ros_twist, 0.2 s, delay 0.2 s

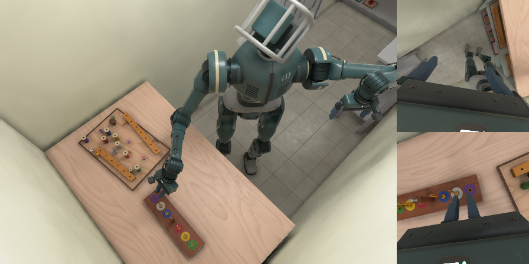R 478 -485 118, 31 -40 -86, -79 -61 0, 18. L 289 280 454, 0 0 -100, 0 -100 0, 110. Base. Camera 828 -302 1421, -45 0 -89, 3 100 -1

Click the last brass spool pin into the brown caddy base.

right_twist: {linear: {x: -0.128, y: -0.188, z: 0.010}, angular: {x: -0.03, y: 0.02, z: -0.27}}
right_gripper: {position: 0.031}
left_twist: {linear: {x: 0.000, y: 0.000, z: 0.000}, angular: {x: 0.00, y: 0.00, z: 0.00}}
left_gripper: {position: 0.110}
cmd_vel: {linear: {x: 0.000, y: 0.000}, angular: {z: 0.00}}
